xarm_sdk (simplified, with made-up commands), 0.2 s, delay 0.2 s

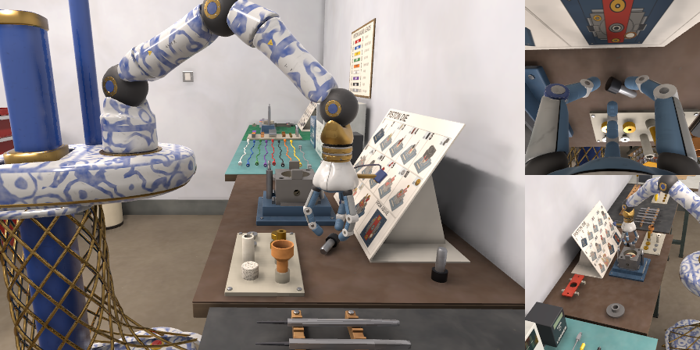R 490 -364 39, 0 0 -100, -71 -70 0, 42, tips 0 -29 146, 25 15 147, -26 15 146. Base. Camera 179 -1050 337, 22 95 -24, 97 -23 -1
arm.set_servo_cartesian([489.6, -364.2, 38.7, 179.9, -0.1, -45.5])
arm.set_gripper_position(253)
arm.move_thumb(0.0, -28.9, 146.3)
arm.move_index(25.2, 14.6, 146.6)
arm.move_middle(-25.6, 14.6, 146.5)
base.move(0.0, 0.0, 0.0)

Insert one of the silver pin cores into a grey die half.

arm.set_servo_cartesian([484.9, -367.8, 18.4, 179.9, 0.0, -46.8])
arm.set_gripper_position(254)
arm.move_thumb(0.0, -28.2, 146.5)
arm.move_index(24.8, 14.9, 146.5)
arm.move_middle(-25.7, 14.6, 146.4)
base.move(-0.2, -0.1, 0.0)
